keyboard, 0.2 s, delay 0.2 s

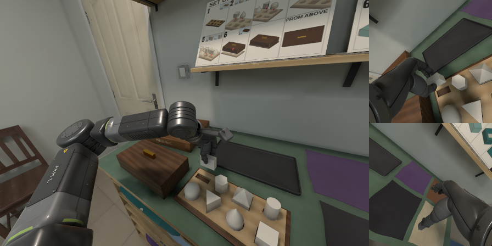R 464 146 23, 0 100 0, 56 0 83, 96, tips 15 -12 123, 21 106 124, 4 106 125, -13 107 122, -28 104 102. L 56 314 352, 1 100 1, -57 2 -82, 17, tips 15 -30 124, 24 -62 125, 7 -62 125, -10 -43 56, -22 -42 51. Base. Head 34 17. Camera 430, -4 43 90, 100 10 0

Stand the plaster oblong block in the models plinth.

L> a7 f15 s1 x15
